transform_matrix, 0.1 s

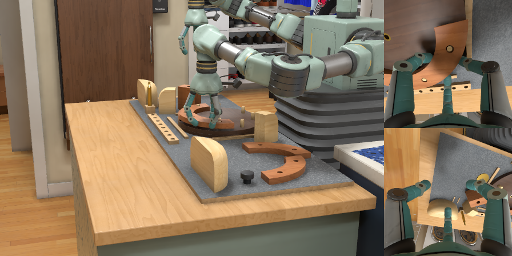R 424 -357 201, 0 0 -100, 25 97 0, 78, tips 0 -47 147, 41 24 146, -41 23 147. L 529 105 56, 1 -3 -100, -33 94 -3, 51, tips 0 30 145, 36 -20 147, -24 -15 145. Base. Camera 975 1565 479, -26 -93 -28, -96 27 0
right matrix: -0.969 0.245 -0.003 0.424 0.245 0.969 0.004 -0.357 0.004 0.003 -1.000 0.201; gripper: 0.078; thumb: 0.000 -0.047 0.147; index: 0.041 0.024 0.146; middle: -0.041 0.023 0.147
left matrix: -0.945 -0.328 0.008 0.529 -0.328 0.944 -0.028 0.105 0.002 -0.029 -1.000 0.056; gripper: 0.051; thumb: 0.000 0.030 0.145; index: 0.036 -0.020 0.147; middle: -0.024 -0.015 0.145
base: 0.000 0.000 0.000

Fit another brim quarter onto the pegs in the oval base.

right thumb: 0.000 -0.047 0.146; middle: -0.040 0.023 0.146
left matrix: -0.945 -0.327 0.008 0.529 -0.327 0.944 -0.029 0.104 0.001 -0.030 -1.000 0.051; gripper: 0.036; thumb: 0.001 0.024 0.144; index: 0.013 -0.007 0.139; middle: -0.014 -0.018 0.143
base: 0.000 0.000 -0.001
